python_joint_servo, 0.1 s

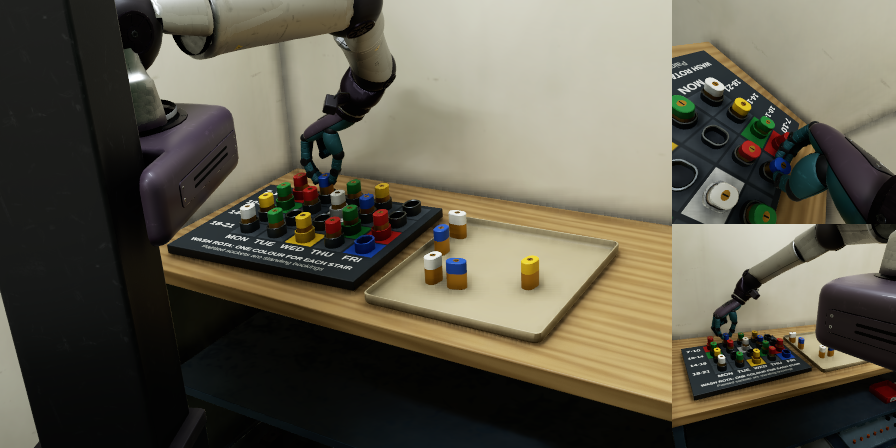R joints 36 94 54 46 -23 52 -89, 679 -68 68, 0 0 -100, 36 93 0, 15, tips 14 32 124, 23 62 125, 7 62 125, -10 43 56, -22 42 51. Torso joints 913. Camera -842 -457 629, 90 22 -39, 20 -98 -9
arm.servo_j([0.629, 1.645, 0.937, 0.797, -0.394, 0.913, -1.551])
arm.gripper.move(0.015)
arm.move_thumb(0.014, 0.032, 0.124)
arm.move_index(0.023, 0.062, 0.125)
arm.move_middle(0.007, 0.062, 0.125)
arm.move_ring(-0.010, 0.043, 0.056)
arm.move_little(-0.022, 0.042, 0.051)
torso.move(0.913)

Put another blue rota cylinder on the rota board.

arm.servo_j([0.622, 1.666, 0.935, 0.779, -0.394, 0.909, -1.563])
arm.gripper.move(0.000)
arm.move_thumb(0.015, 0.047, 0.119)
arm.move_index(0.022, 0.056, 0.123)
arm.move_middle(0.006, 0.054, 0.122)
arm.move_ring(-0.010, 0.043, 0.055)
